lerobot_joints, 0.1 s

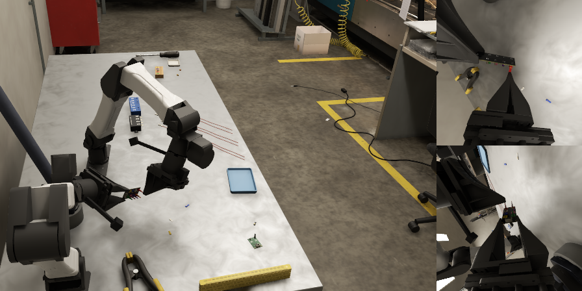R joints 94 -34 158 0 127 -58, 172 -39 111, 55 71 -45, -41 -24 -88, 29. L joints 47 29 80 76 63 8, 230 -3 93, -39 -26 -88, 52 73 -44, 0. Camera 275 -1005 865, 13 84 -53, 99 -12 5
{"right_j1.pos": 94.5, "right_j2.pos": -34.2, "right_j3.pos": 158.4, "right_j4.pos": -0.3, "right_j5.pos": 126.8, "right_j6.pos": -58.1, "right_grip.pos": 38, "left_j1.pos": 46.8, "left_j2.pos": 29.3, "left_j3.pos": 80.1, "left_j4.pos": 75.6, "left_j5.pos": 62.6, "left_j6.pos": 8.0, "left_grip.pos": 0}

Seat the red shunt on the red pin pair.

{"right_j1.pos": 94.5, "right_j2.pos": -34.2, "right_j3.pos": 158.4, "right_j4.pos": -0.3, "right_j5.pos": 126.8, "right_j6.pos": -58.1, "right_grip.pos": 25, "left_j1.pos": 46.8, "left_j2.pos": 30.4, "left_j3.pos": 78.3, "left_j4.pos": 76.8, "left_j5.pos": 62.6, "left_j6.pos": 8.0, "left_grip.pos": 11}
